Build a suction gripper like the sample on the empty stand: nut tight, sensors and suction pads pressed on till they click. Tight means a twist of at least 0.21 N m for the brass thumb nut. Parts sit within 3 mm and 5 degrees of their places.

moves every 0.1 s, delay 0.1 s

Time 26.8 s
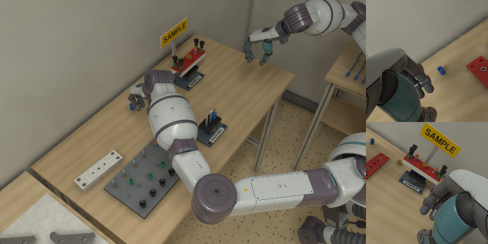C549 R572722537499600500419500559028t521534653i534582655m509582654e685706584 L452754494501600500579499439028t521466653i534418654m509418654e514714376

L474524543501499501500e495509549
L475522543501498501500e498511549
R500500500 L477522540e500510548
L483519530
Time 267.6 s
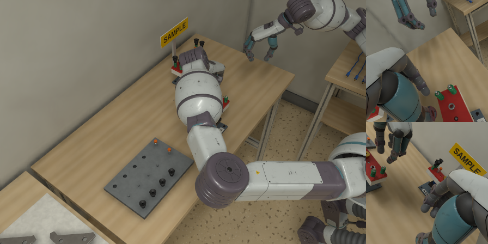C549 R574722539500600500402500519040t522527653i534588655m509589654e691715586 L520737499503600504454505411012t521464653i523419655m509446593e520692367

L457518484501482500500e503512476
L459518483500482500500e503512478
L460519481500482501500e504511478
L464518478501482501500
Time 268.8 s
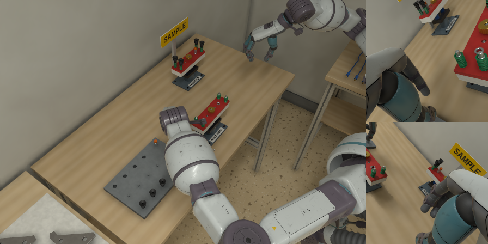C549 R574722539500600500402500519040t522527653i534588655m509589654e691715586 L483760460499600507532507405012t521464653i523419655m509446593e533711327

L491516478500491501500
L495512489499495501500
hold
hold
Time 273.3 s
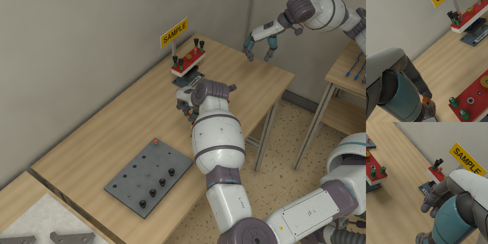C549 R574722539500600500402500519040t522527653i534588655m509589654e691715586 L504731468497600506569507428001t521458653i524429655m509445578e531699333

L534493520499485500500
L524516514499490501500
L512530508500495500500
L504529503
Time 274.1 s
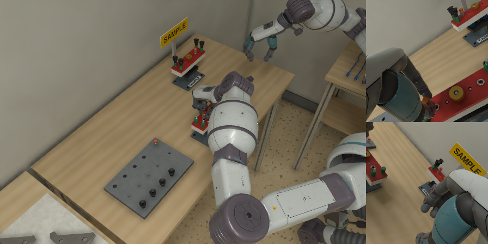C549 R574722539500600500402500519040t522527653i534588655m509589654e691715586 L515740474496600504580506440001t521458653i524429655m509445578e528694341

L500500500
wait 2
L499503501499500499500
L499504502498500498500
L499504502
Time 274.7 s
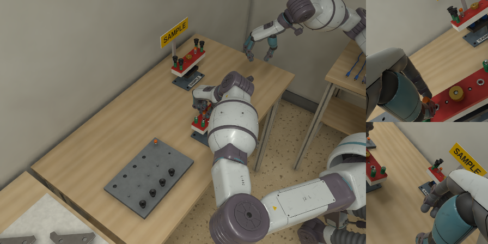C549 R574722539500600500402500519040t522527653i534588655m509589654e691715586 L515741474497600503580505440001t521458653i524429655m509445578e528693342

hold
L500501500
L501502499
L501503500
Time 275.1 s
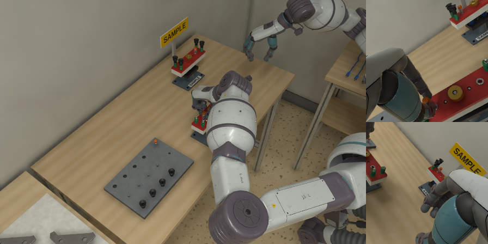C549 R574722539500600500402500519040t522527653i534588655m509589654e691715586 L514742475497600503580504440001t521458653i524429655m509445578e527693343

L500503500
hold
hold
hold
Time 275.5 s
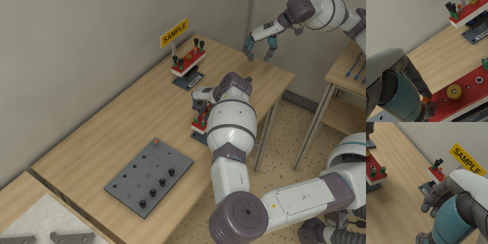C549 R574722539500600500402500519040t522527653i534588655m509589654e691715586 L515743474497600503580504440001t521458653i524429655m509445578e527694343

L500501500
L500502500
L500503500
L500503500
L500502500
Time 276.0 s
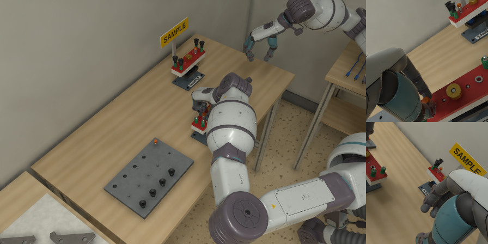C549 R574722539500600500402500519040t522527653i534588655m509589654e691715586 L515744475497600503580504440001t521458653i524429655m509445578e527694342

hold
hold
Lt503491498
hold
L500501500
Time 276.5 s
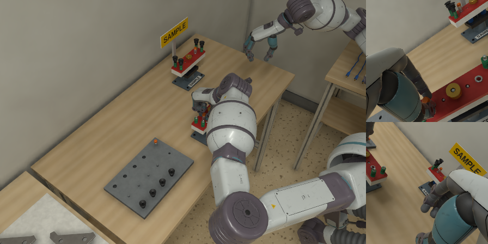C549 R574722539500600500402500519040t522527653i534588655m509589654e691715586 L515744475497600503580504440001t522458653i524429655m509445578e527694342

hold
hold
Lt501495499i501505499
Lt500501500i500501500
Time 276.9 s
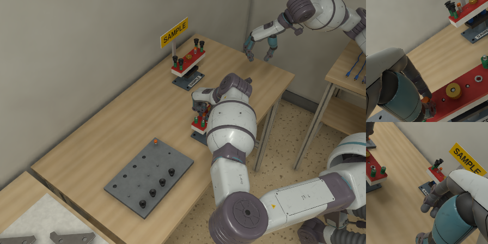C549 R574722539500600500402500519040t522527653i534588655m509589654e691715586 L515744474497600503580504440001t522458653i524429655m509445578e527694342

Li500499500
Lt500501500
Li500499500
Lt500501500i500499500
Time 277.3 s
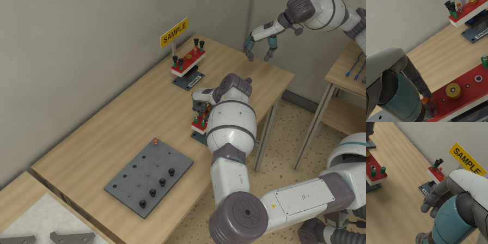C549 R574722539500600500402500519040t522527653i534588655m509589654e691715586 L515744475497600503580504440004t522460653i524428655m509445578e527694342

Lt500505500i499495500m500500501
Lt500508500i499491499m500500502
Lt500505500m500501509
Lt500501500i499496500m500501506
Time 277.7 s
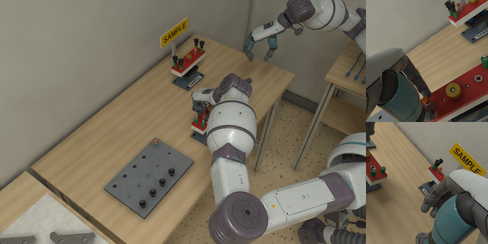C549 R574722539500600500402500519040t522527653i534588655m509589654e691715586 L515744475497600503580504440013t522466653i524421655m509445580e527694342

Lt500498500m500503506
Lm500502505
hold
hold
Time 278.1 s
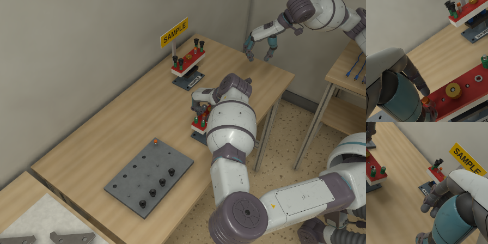C549 R574722539500600500402500519040t522527653i534588655m509589654e691715586 L515744475497600503580504440011t522465653i523419655m509448589e527694342

Lm500499502
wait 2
Lm499499502
L500495500
L500485500m500499501
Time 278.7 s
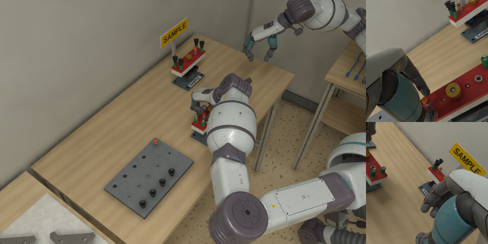C549 R574722539500600500402500519040t522527653i534588655m509589654e691715586 L515744474497600503580504440012t522465653i523419655m509447592e527694342

L496474499
L491465498e502493500
L480475495e501501498
L465498492
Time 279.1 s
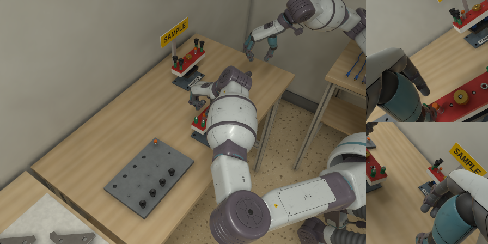C549 R574722539500600500402500519040t522527653i534588655m509589654e691715586 L512732474497600503580504440012t522465653i523419655m509446593e528692342

L455518490
L454526490501500501500
L456528490
L456527490
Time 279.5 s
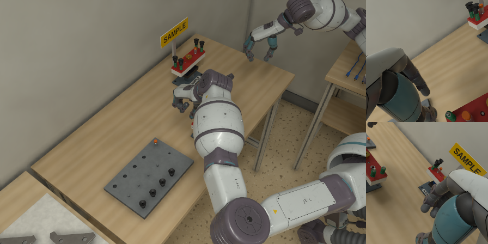C549 R573722539500600500402500519040t522527653i534588655m509589654e691715586 L493740470497600503580504440012t522465653i523419655m509446593e528698338

L456527490
L456528491501500501500
L459531491
L466535492e498513499
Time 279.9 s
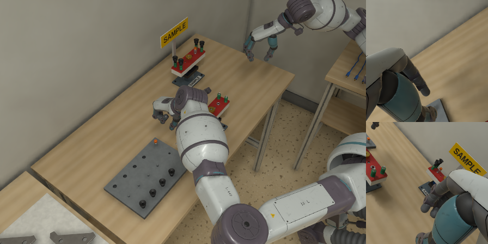C549 R574722539500600500402500519040t522527653i534588655m509589654e691715586 L475751466497600503580505440012t522465653i523419655m509446593e528702338

L478535495501499501500e498513499
L490530498
L498520500
L501509500
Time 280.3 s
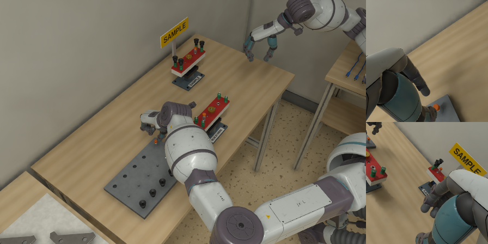C549 R573722539500600500402500519040t522527653i534588655m509589654e691715586 L466765464497600504580505441012t522465653i523419655m509446593e527706338

hold
hold
hold
L501508501
